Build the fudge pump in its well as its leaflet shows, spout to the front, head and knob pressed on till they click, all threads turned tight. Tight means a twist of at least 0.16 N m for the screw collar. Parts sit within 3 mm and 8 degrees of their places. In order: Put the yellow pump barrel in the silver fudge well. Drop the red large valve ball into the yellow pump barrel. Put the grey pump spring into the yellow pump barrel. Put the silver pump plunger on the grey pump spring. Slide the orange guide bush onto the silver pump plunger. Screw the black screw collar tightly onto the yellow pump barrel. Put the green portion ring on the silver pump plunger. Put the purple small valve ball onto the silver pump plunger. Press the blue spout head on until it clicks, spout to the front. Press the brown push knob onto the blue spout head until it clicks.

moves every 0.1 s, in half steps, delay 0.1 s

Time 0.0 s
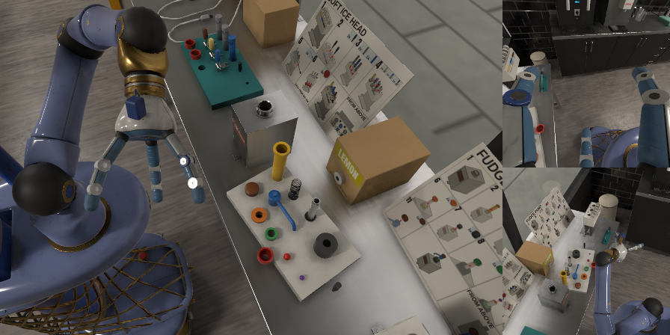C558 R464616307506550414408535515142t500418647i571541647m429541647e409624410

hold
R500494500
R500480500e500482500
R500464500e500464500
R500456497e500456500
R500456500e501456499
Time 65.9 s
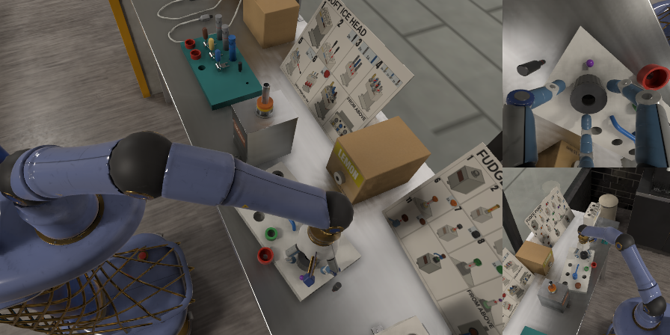C558 R539700311501600500435500576069t500458646i537521647m463521646e466603313

Rt500505500i495498500m504498500
Rt500505500i495498500m504498500
Rt500505500i496497500m504498500
Rt500505500i496497500m504498500
Rt500505500i496497500m504498500
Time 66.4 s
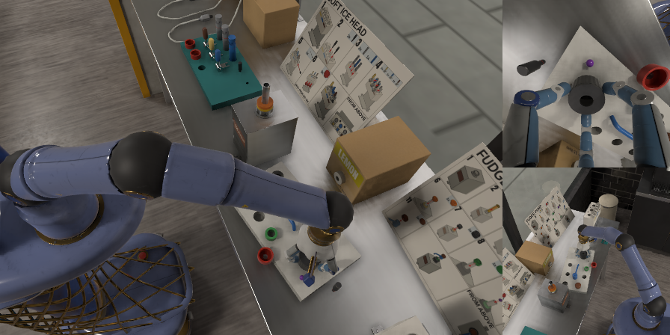C558 R539700311501600500435500576055t500465646i531518647m469518646e466603313

Rt500499500i499500500m504498500
Rt500499500m504498500
Rm504498500
Rt500503499i496497499m502499499
Rt500509498i489493497m508495497
Rt500514496i483490494m514492494
R500494500500498500500t500514496i482490493m516491493
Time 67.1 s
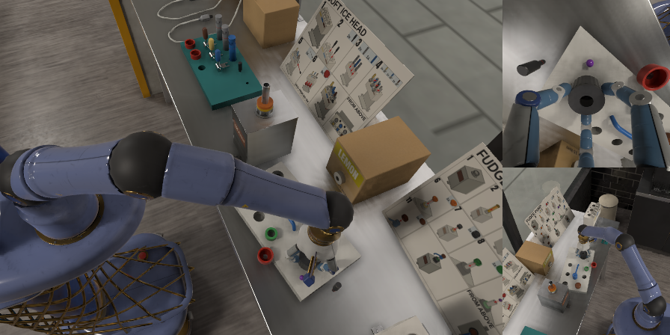C558 R539700311501600500435500576049t500467646i529517647m473515646e466603313

R500480503
R497460511500494500500
R494438524500488500500
R487424540500484500500
R483420556500480503500
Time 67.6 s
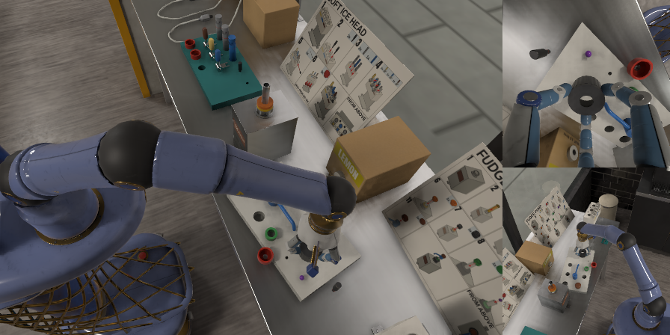C558 R539692313501600500431501572048t500467646i528517646m474515646e463599315

R480422564500480503500
R481426570500480500500
R479428574500478500500
R478432576500478503500
R477436577500480503500
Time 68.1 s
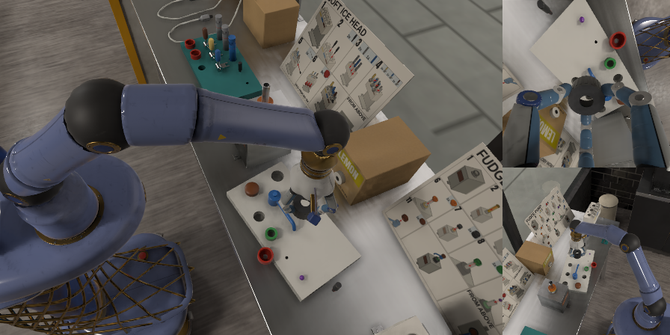C558 R533669334501600500417501556048t500467646i528517646m474515646e455587322

R477436580501480501500i484489494m516493495
R475438581501480501500
R477442583500480500500
R477444586500480500500
R475448587501480501500
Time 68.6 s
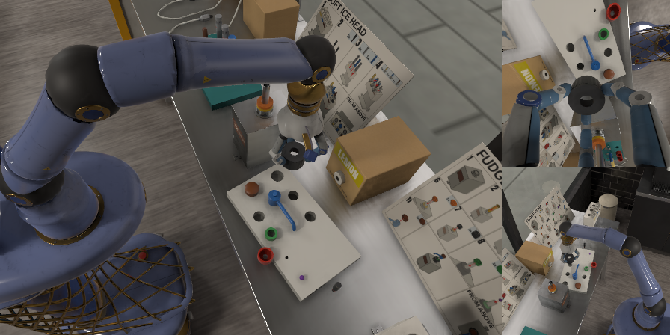C558 R526652356501600500408501538048t500467646i528517647m474515646e450581331

R475452587501480501500
R474454588500478503500
R471460591499478501500
R471466594500480500500
R473476593501482501500
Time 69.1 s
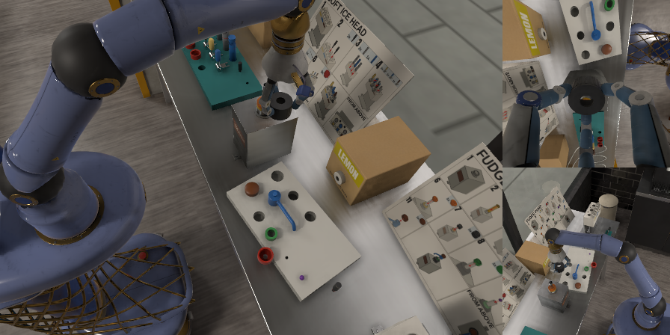C558 R519639381500600499402500519048t500467646i529517647m474515646e449580341

R475488587501482501500
R479498571500486500500
R486504547
R492506523
R497502509
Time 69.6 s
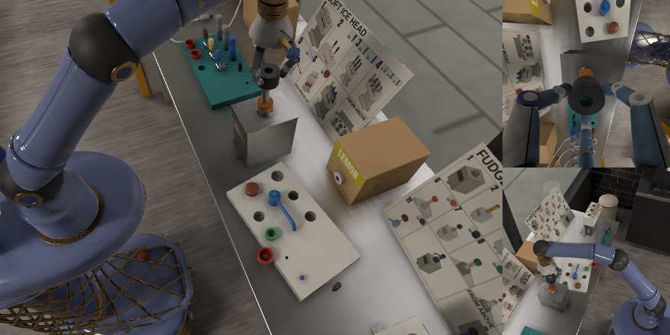C558 R514637400500600499400500507048t500467646i529517647m474515646e450583351

hold
hold
R501500499
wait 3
R499502499
R500506500
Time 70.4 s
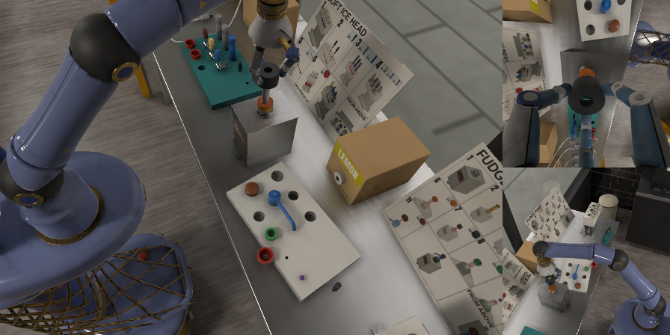C558 R514638401500600499400500508048t500467646i529517647m474515646e450584352

R499510501
R499512501
R500510500
R500510500
R499510499
